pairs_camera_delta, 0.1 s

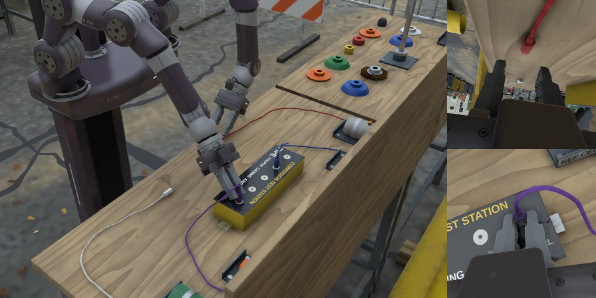R 31 110 1157, 46 89 -3, -76 38 -52, 13. L -14 -60 1434, -41 91 -4, 82 35 -46, 37. Base. Camera 863, 0 -80 -60

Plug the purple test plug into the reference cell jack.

R: position x=-2 y=+6 z=+5 rotation rx=+1.2 ry=-1.2 rz=+0.8 grip=-13 | L: position x=+2 y=+1 z=-1 rotation rx=+0.1 ry=-0.1 rz=+0.1 | base forward=+0 left=+0 turn_left=+0.0
